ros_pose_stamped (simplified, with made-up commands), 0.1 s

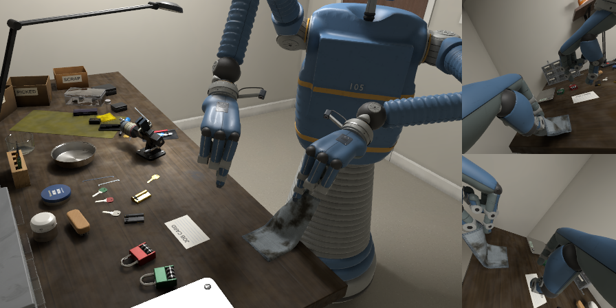R 836 -377 155, 27 -3 -96, 94 21 26, 25, tips 26 39 198, 28 110 200, 11 70 120, -19 65 106. L 829 -152 133, 35 -33 -87, -83 32 -46, 0, tips 26 -56 198, 31 -80 199, 11 -72 101, -18 -69 90. Camera 1769 -156 763, -85 -18 -49, -24 97 6
right_pose: {position: {x: 0.8363, y: -0.3768, z: 0.1551}, orientation: {x: 0.624, y: 0.769, z: 0.075, w: 0.118}}
right_gripper: {position: 0.0252}
right_thumb: {thumb_x: 0.0265, thumb_y: 0.0390, thumb_z: 0.1978}
right_index: {index_x: 0.0278, index_y: 0.1105, index_z: 0.1996}
right_middle: {middle_x: 0.0110, middle_y: 0.0697, middle_z: 0.1196}
right_ring: {ring_x: -0.0187, ring_y: 0.0649, ring_z: 0.1065}
left_pose: {position: {x: 0.8288, y: -0.1515, z: 0.1333}, orientation: {x: -0.531, y: 0.809, z: -0.244, w: 0.058}}
left_gripper: {position: 0.0000}
left_thumb: {thumb_x: 0.0264, thumb_y: -0.0563, thumb_z: 0.1985}
left_index: {index_x: 0.0311, index_y: -0.0802, index_z: 0.1995}
left_middle: {middle_x: 0.0107, middle_y: -0.0718, middle_z: 0.1009}
left_ring: {ring_x: -0.0185, ring_y: -0.0688, ring_z: 0.0902}

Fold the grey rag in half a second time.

right_pose: {position: {x: 0.8364, y: -0.3772, z: 0.1547}, orientation: {x: 0.624, y: 0.769, z: 0.075, w: 0.118}}
right_thumb: {thumb_x: 0.0266, thumb_y: 0.0388, thumb_z: 0.1978}
right_index: {index_x: 0.0274, index_y: 0.1108, index_z: 0.1996}
right_middle: {middle_x: 0.0109, middle_y: 0.0701, middle_z: 0.1193}
right_ring: {ring_x: -0.0188, ring_y: 0.0646, ring_z: 0.1063}
left_pose: {position: {x: 0.8430, y: -0.1642, z: 0.1076}, orientation: {x: -0.511, y: 0.834, z: -0.200, w: 0.061}}
left_gripper: {position: 0.0004}
left_thumb: {thumb_x: 0.0306, thumb_y: -0.0909, thumb_z: 0.1859}
left_index: {index_x: 0.0373, index_y: -0.0483, index_z: 0.1850}
left_middle: {middle_x: 0.0108, middle_y: -0.0718, middle_z: 0.1008}
left_ring: {ring_x: -0.0184, ring_y: -0.0683, ring_z: 0.0897}
